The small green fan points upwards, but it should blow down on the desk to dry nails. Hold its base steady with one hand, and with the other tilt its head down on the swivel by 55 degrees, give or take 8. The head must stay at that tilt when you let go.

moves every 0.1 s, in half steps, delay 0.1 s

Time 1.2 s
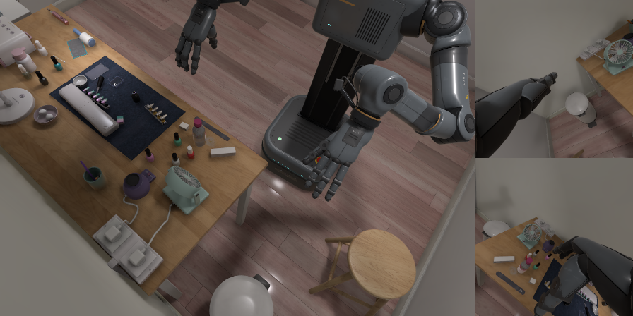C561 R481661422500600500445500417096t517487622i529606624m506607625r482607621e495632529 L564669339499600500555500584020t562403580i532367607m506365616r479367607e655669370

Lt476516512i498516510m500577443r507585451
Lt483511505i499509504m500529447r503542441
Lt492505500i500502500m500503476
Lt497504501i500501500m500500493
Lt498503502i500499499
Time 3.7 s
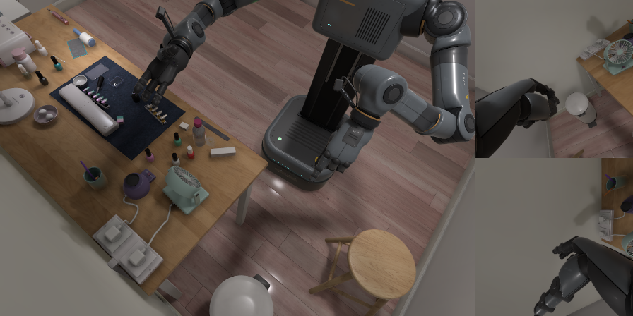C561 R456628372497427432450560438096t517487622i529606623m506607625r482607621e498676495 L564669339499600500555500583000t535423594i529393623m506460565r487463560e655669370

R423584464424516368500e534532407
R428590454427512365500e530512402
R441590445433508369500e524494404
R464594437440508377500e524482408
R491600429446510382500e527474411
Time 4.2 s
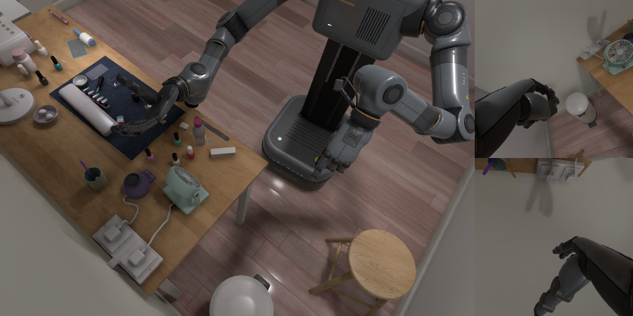C561 R434652361409461484504531405096t517487622i529606623m506607625r482607621e506679470 L564669339499600500555500583000t535423594i529393623m506460565r487463560e655669370

R521604424451512384500e530470414
R547604421456516386500e534466419
R569596426463520394500e534462426
R570578440471524404500e530456436
R551556464480530416500e519448448
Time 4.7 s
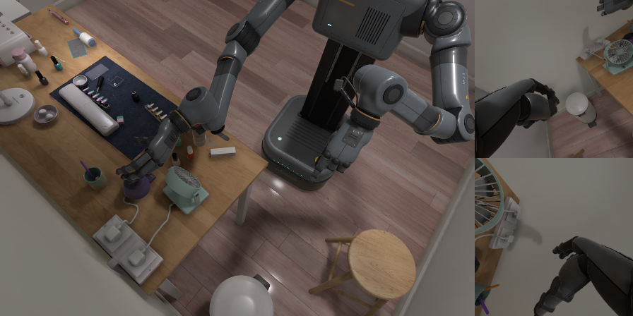C561 R447684341421562497491483402096t517487622i529606623m506607625r482607621e515669449 L564669339499600500555500584000t535423594i529393623m506460565r487463560e655669370

R527532488486534426500e509444460
R516514503489536436500e503446469
R514504508490536444500e501448474
R516498509492534450500e502450478
R518492508493532453500e505452479
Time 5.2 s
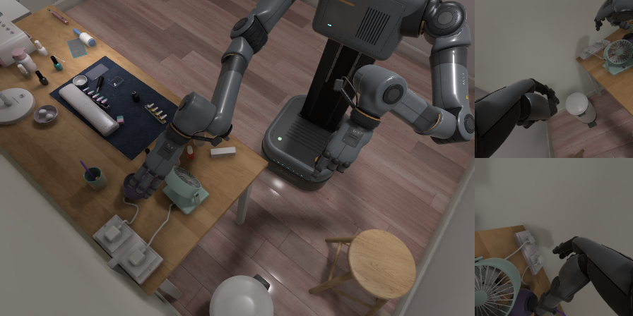C561 R453690340465593506453488412096t517487622i529606623m506607625r482607621e516655440 L564669339499600500555500583000t535423594i529393623m506460565r487463560e655668370

R518488508495532457500e506452483
R518484508495528463500e506460483
R517482506496524467500e507462489
R517484506496522472500e506470487
R511484507498518477500e506474493
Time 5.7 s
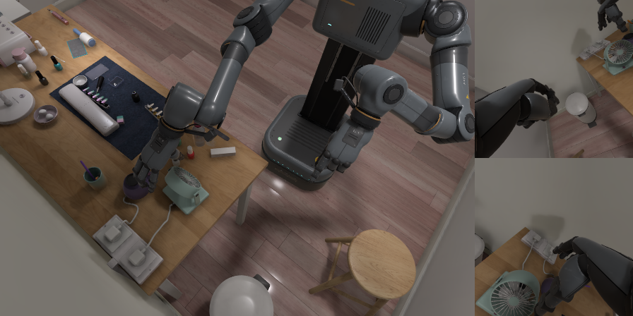C561 R460687342502600506431506428096t517487622i529606623m506607625r482607621e518645436 L564669339499600500555500583000t535423594i529393623m506460565r487463560e655669370

R512488504498514484500e504480492
R508490504500510489500e504484499
R507494502499504492500e501490497
hold
hold
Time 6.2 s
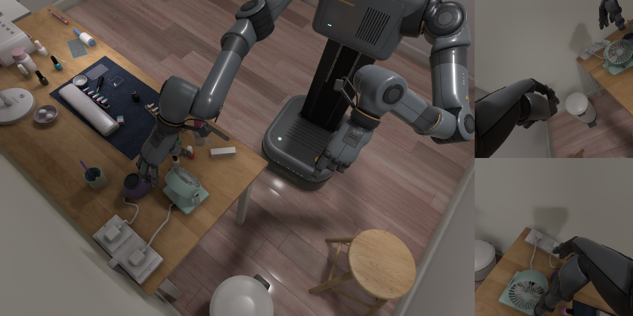C561 R463684343515599504425514435096t517487622i529606623m506607625r482607621e519641436 L564669339499600500555500583000t535423594i529393623m506460565r487463560e655669370

R500500500
hold
Rt500501501i500499501m500498500r500498500
R502500499500502500500t500507502i499493501m500493500r501493500 L490510502499504503500
R502502499t500511501i499489501m500488500r501488500 L475524503495508504500
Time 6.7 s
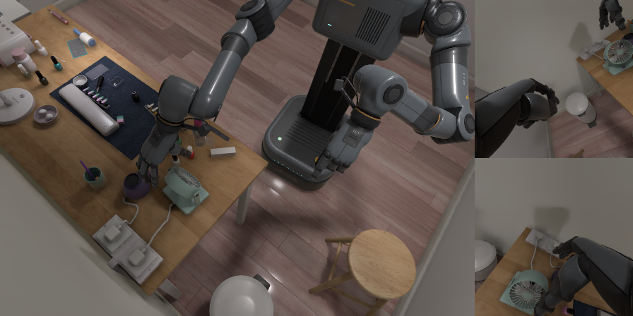C561 R463684343515599504425514435096t517490623i529603624m506604625r482604621e519641435 L563669339499600500556501583000t535423594i529393623m506460565r487463560e655669370

R502506499t500514501i499487500m500488500r501488500 L457544505492516507500
R502510499t500505500i500495500m500490500r500495500 L440558505492524512500
R502510499t500505500i500496500m500495500r500495500 L432564506490528514500
R502510499t500506500i500496500m500499500 L430566507487530517500
R502510499t500501500i500498500m500499500r500499500 L428566507487532517500
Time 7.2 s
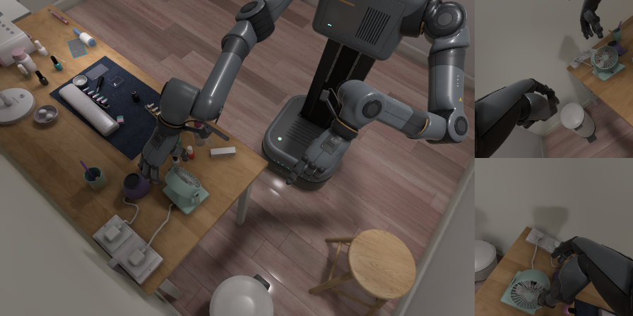C561 R463687343515599504425514436071t517503624i528590625m506591625r483591621e519643436 L547684340488599492571514569000t535423594i529393623m506460565r487463560e653676374

R502510499t500501500r500499500 L426566506487532517500
R500510500 L423564505487532517500
R500512500 L423568505487532517500
R502512499 L426570506487530516500
R504512499 L426572506488526515500
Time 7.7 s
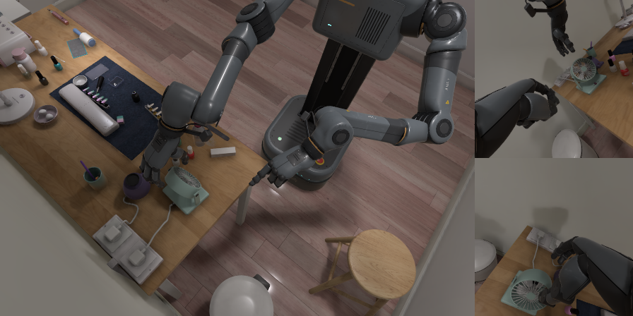C561 R463689343515599504425514436069t517504624i527590625m506590625r484590621e519644435 L528700341472595487584530545000t535423594i529393623m506460565r487463560e647682378

R502510499 L425572504490524514500
R502510499 L427574504492520512500
R502510499 L439566501493514509500
R502508499 L451554501496508506500
R501504502 L467538502498504505500
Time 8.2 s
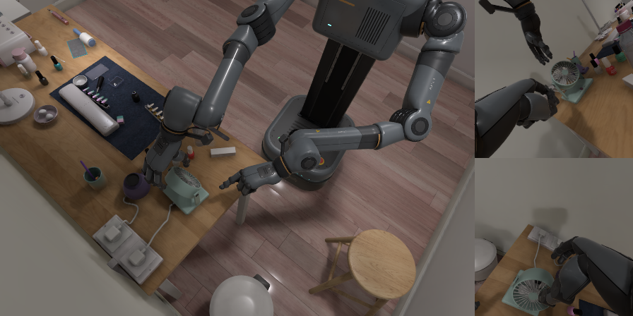C561 R464692342515599504425514436069t517504624i527590625m506590625r484590621e520645435 L509719342461591486587541527000t535423594i529393623m506460565r487463560e633684383

R501502502 L477526502499502503500
L489514500
L496504500
R502498499
hold
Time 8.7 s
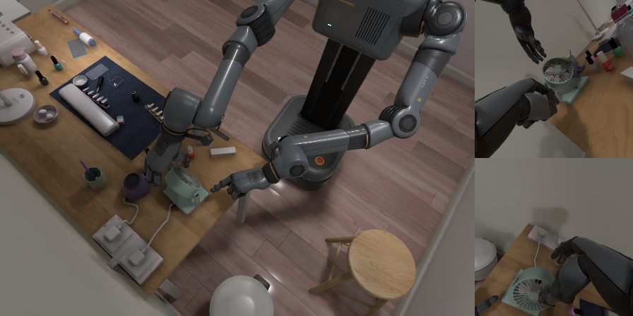C561 R464693342515599504425514436069t517504624i527590625m506590625r484590621e520645435 L505724342460591486587542526000t535423594i529393623m506460565r487463560e629684384

hold
hold
R501506497 L496504501
R500512496 L494508500
R502512493499498503500 L492510501
